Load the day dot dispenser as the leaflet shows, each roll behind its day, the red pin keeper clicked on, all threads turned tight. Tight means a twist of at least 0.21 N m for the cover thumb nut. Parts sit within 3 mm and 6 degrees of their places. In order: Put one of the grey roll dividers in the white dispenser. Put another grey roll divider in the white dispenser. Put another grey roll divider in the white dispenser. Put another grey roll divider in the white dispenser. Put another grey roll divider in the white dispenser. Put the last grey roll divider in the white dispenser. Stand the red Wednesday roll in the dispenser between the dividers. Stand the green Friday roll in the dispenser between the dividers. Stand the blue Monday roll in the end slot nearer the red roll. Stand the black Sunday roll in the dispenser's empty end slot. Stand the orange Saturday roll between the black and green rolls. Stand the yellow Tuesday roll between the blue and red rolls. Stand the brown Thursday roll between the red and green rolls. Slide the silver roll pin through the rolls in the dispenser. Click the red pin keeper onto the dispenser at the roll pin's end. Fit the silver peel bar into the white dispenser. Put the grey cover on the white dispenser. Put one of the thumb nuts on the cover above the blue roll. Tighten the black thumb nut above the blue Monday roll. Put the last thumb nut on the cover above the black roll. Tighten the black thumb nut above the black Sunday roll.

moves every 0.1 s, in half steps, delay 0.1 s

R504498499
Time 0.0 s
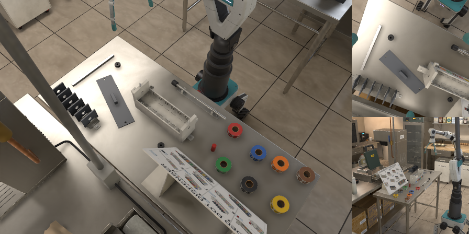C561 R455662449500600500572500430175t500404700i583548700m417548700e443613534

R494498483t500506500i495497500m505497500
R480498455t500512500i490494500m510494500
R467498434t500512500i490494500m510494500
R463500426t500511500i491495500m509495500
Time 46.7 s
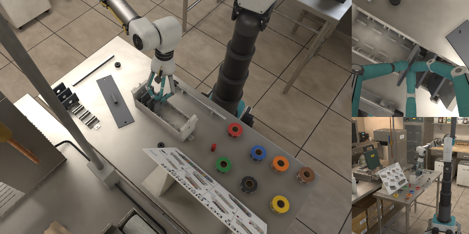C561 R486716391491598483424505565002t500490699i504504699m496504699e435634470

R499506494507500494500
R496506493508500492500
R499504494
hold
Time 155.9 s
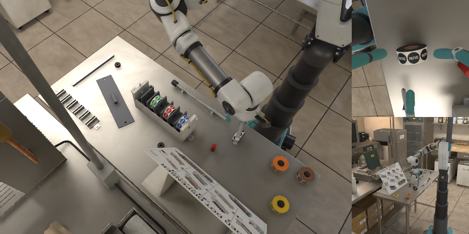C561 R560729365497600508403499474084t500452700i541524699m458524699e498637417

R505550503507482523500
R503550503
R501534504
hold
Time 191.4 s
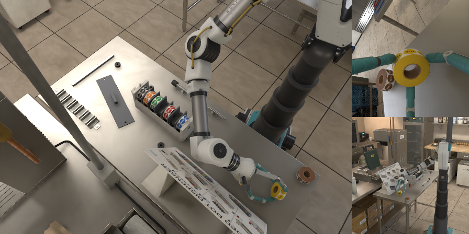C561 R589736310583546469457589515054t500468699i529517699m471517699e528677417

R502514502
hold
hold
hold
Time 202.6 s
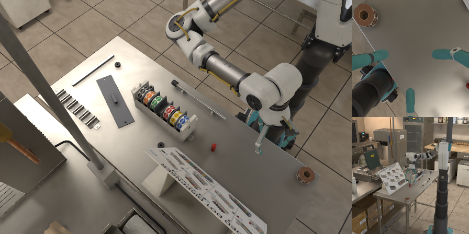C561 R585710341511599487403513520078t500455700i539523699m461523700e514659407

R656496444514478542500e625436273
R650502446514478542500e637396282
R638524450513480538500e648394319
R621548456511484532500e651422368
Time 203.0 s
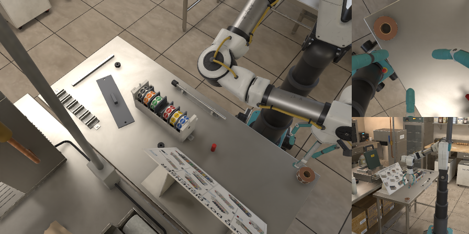C561 R610711331487599496401487507078t500455700i539523699m461523700e538645368

R589576468507488523500
R555594481504492516500
R527594492
R510580498
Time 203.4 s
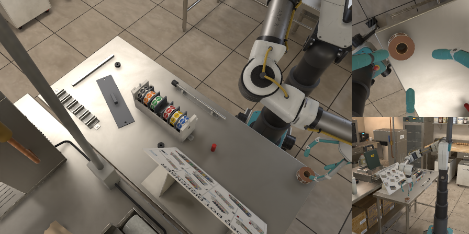C561 R621726326475597500403475501078t500455700i539523699m461523700e556643358

R502550502
R500524502
hold
hold
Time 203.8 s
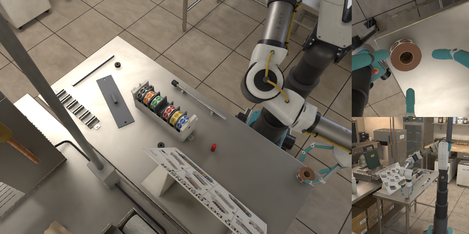C561 R621732326475597499403475501078t500455700i539523699m461523700e558646359

hold
R504518499
R505538497502500500500
R507552496
R506550499
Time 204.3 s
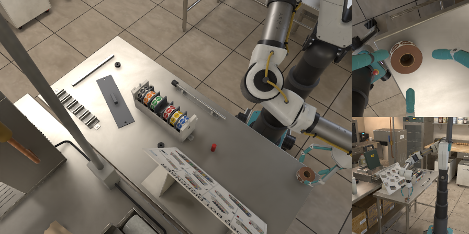C561 R621736326476597500403476501078t500455700i539523699m461523700e559648360

R504534501
hold
hold
hold
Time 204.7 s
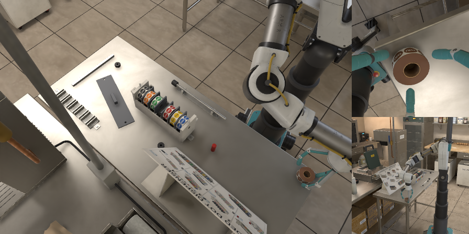C561 R622742326476597500403476501077t500456699i539523699m461523700e560650361

Rt500505500i495497500m505497500
Rt500511500i490495500m510494500
Rt500512500i490494500m511494500
Rt500501500i499499500m501499500
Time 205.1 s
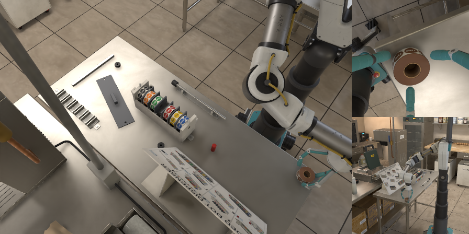C561 R622742326476597500403476501061t500464699i532519700m468519700e560650361

Rt500505499i493496498m507496498
Rt500509498i488493497m512493497
Rt500512498i485491497m515492497
Ri486492497m514492497
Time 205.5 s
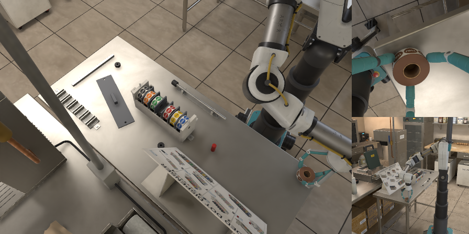C561 R622742326476597500403476501054t500467699i529517699m471517699e560650361

hold
hold
R498470502501500494500
R493446504501500485500
R479444507500500463500e394496540
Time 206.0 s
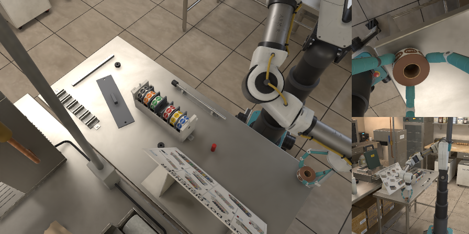C561 R622738326479598500402479501054t500467699i529517699m471516699e557649361

R464464512501500440500
R451484517503500421500
R445494521503500411500
R445500521502500407500
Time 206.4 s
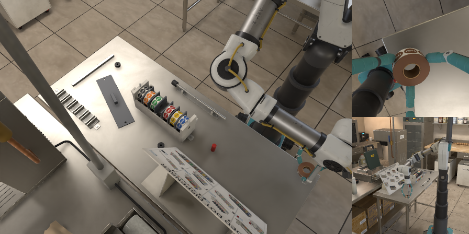C561 R617734328520598501402520500054t500467699i529517699m471516699e531653379

R447504518499502406500
R448508516499502406500
R450514513499502406500
R456522512499502414500
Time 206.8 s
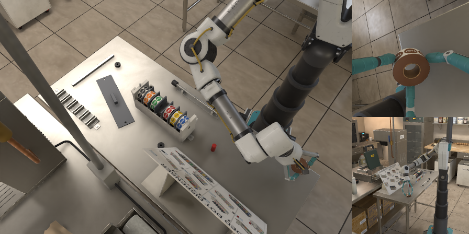C561 R611733332569572501428569500054t500467699i529517699m471517699e519665408

R465530510498502427500
R481536506499502451500
R493538504498502474500
R500526502500502490500
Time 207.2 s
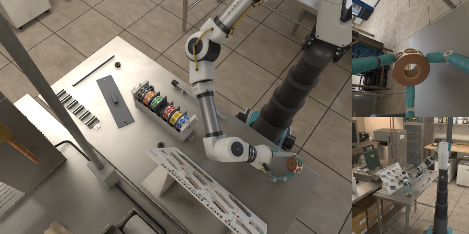C561 R607737333589545500455589500054t500467699i529517699m471517699e526675416

R502514502
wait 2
Ri486494497m514493497
Rt500507499i490495498m511495498
Rt500503499i497498499m504498499
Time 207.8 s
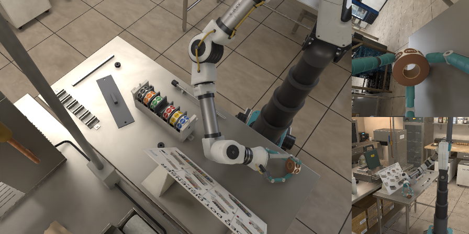C561 R607739333590543499457590500055t500466699i530517699m471516699e527676416

Rt500499500i501500500m499500500
Rt500499500i501501500m499501500
Rt500499500i501501500m498501500
Rt500498500i502502500m498502500
Rt500495500i505503500m495503500
Rt500490500i508505500m492505500
hold
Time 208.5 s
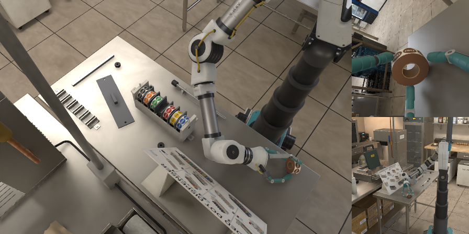C561 R607739333590544499456590500065t500461699i534519699m466519699e527676416

hold
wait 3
Ri501501501
R504496501500500502500
R509488502499500515500
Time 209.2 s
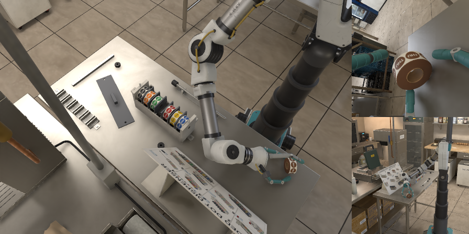C561 R607739333590544499456590500079t500454699i540523700m461522699e527676416

R515478501500500529500
R518470500498500537500
R518470500498500537500
R513480501499500525500
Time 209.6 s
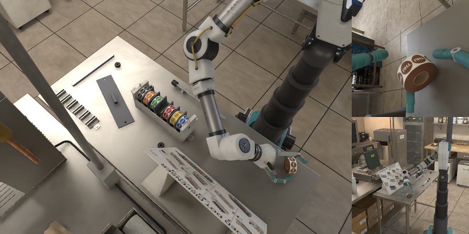C561 R609736333580560499440580500079t500454699i540523700m461522699e521670415

R507490503501500512500
hold
hold
hold
Rt500505501i495497500m505498501
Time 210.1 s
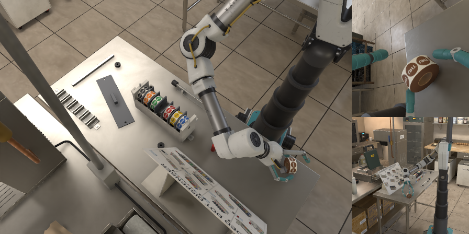C561 R609735333577564499436577501079t500454699i540523700m461522699e520668414

R502496502t500511501i490494500m510495501
Rt500512500i490494500m509495500
Rt500504499i494496499m506497499
Rt500504498i490495497m510495497
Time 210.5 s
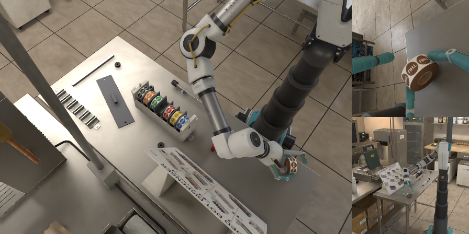C561 R609735333577564499436577501061t500466699i534518700m467518700e520668414

Rt500506498i486493496m514493496
hold
hold
Ri487497498m513497498
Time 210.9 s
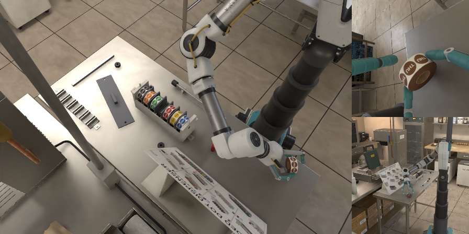C561 R609735333577564499436577501054t500471697i533514699m468514699e520668414

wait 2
R504464501
R502426502
R500384500
R495364505
R473360514500504500500
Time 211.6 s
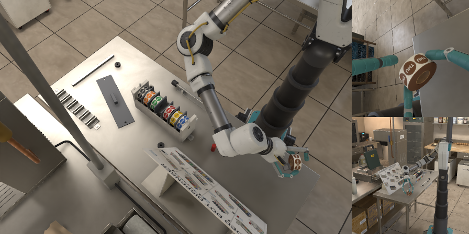C561 R609722333577564499436577501054t500471697i533514699m468514699e514662414

R447372528500510500500
R410408545500516500500
R384444557500518500500
R367476565502522498500
